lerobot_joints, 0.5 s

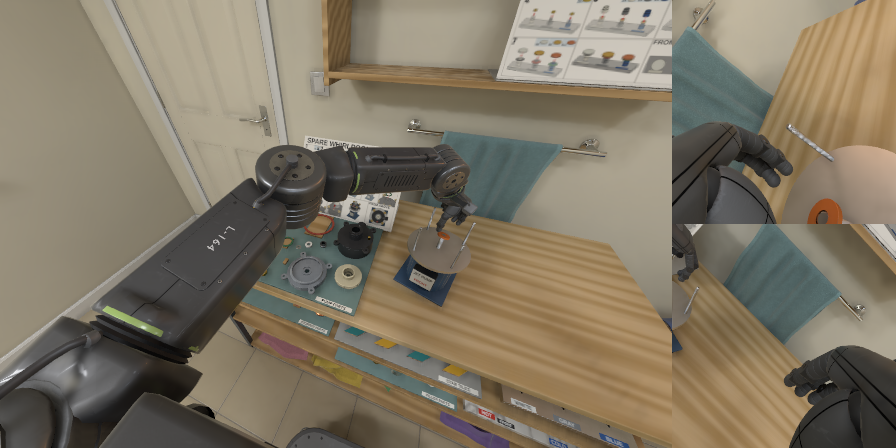R joints 25 109 -3 119 100 -68 28, 419 -385 383, 0 0 -100, 100 0 0, 81, tips 13 -10 103, 18 89 104, 3 90 105, -11 90 102, -24 88 86. L joints 99 -2 -104 56 93 -49 17, 628 -119 220, 1 5 -100, -73 68 2, 51, tips 13 -8 105, 20 -73 106, 5 -71 105, -8 -34 55, -18 -33 50. Torso joints 709. Base. Head 18 42. Camera 133 23 606, 71 23 -67, 31 -95 0
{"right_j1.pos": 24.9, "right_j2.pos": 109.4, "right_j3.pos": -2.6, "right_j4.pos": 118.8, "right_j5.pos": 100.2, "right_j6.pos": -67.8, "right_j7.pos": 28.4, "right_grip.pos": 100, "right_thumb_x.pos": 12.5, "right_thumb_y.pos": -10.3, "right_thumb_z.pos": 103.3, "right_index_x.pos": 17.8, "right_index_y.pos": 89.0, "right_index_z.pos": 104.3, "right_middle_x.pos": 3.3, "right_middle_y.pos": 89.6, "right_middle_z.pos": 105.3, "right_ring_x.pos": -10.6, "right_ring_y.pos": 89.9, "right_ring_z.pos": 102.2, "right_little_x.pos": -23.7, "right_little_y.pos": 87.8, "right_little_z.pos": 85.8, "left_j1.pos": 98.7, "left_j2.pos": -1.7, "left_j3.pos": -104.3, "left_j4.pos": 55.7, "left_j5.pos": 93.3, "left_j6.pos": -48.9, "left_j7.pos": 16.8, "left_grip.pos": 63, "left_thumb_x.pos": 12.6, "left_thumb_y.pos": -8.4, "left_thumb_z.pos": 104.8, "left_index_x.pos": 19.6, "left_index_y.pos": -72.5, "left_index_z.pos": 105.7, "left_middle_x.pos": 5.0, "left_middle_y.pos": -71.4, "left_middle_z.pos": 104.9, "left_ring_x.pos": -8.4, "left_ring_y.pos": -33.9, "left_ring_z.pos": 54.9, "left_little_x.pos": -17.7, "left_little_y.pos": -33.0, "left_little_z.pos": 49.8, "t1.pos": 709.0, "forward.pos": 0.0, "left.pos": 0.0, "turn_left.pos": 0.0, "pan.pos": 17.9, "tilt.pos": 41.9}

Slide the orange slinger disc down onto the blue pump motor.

{"right_j1.pos": 25.1, "right_j2.pos": 109.3, "right_j3.pos": -2.9, "right_j4.pos": 119.0, "right_j5.pos": 100.0, "right_j6.pos": -67.7, "right_j7.pos": 28.5, "right_grip.pos": 100, "right_thumb_x.pos": 12.5, "right_thumb_y.pos": -10.3, "right_thumb_z.pos": 103.3, "right_index_x.pos": 17.8, "right_index_y.pos": 89.0, "right_index_z.pos": 104.3, "right_middle_x.pos": 3.3, "right_middle_y.pos": 89.6, "right_middle_z.pos": 105.3, "right_ring_x.pos": -10.6, "right_ring_y.pos": 89.9, "right_ring_z.pos": 102.2, "right_little_x.pos": -23.7, "right_little_y.pos": 87.8, "right_little_z.pos": 85.8, "left_j1.pos": 96.5, "left_j2.pos": -3.5, "left_j3.pos": -100.1, "left_j4.pos": 52.9, "left_j5.pos": 88.6, "left_j6.pos": -55.0, "left_j7.pos": 21.6, "left_grip.pos": 54, "left_thumb_x.pos": 12.7, "left_thumb_y.pos": -9.8, "left_thumb_z.pos": 104.2, "left_index_x.pos": 19.5, "left_index_y.pos": -68.9, "left_index_z.pos": 105.4, "left_middle_x.pos": 5.0, "left_middle_y.pos": -68.4, "left_middle_z.pos": 105.1, "left_ring_x.pos": -8.4, "left_ring_y.pos": -33.9, "left_ring_z.pos": 54.7, "left_little_x.pos": -17.8, "left_little_y.pos": -33.3, "left_little_z.pos": 49.7, "t1.pos": 710.3, "forward.pos": 0.0, "left.pos": -0.1, "turn_left.pos": 0.0, "pan.pos": 17.9, "tilt.pos": 41.9}
